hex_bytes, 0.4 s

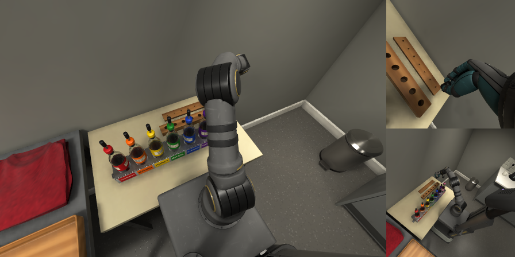R 97 565 620, 0 100 0, -62 0 78, 6, tips 12 28 104, 18 47 105, 3 46 105. Base. Camera 734, 0 83 56, 100 0 0

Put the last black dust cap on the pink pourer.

9A250A50A80180173BFFF80E80F7FE800800800800800800800800800
